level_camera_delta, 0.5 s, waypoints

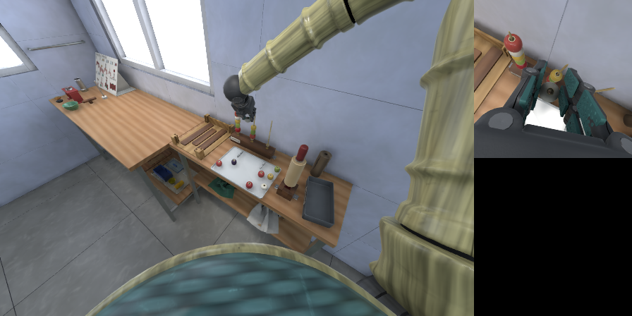R 55 398 674, 25 77 59, 92 0 -39, 30. Head -6 46. Camera 641, 0 72 70, 100 0 0

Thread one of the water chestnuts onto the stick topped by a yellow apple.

R543471545500525500495
